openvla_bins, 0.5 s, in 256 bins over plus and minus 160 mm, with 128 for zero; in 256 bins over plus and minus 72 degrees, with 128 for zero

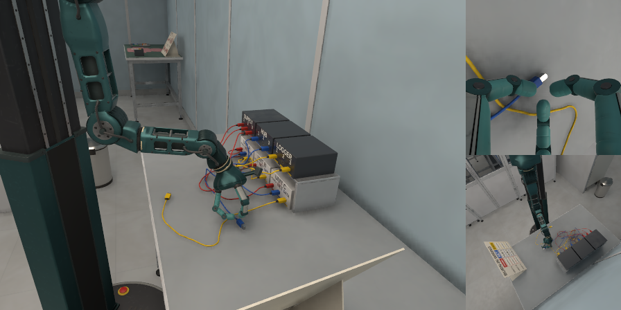R 18 186 937, 25 97 -6, -52 8 -85, 20, tips 0 -19 136, 16 9 137, -16 9 137. Base. Camera 596, 3 -90 -42

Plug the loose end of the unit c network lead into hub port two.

124 131 126 130 129 126 37 128 128 128 128 128 128 128 128 128 128 128 128
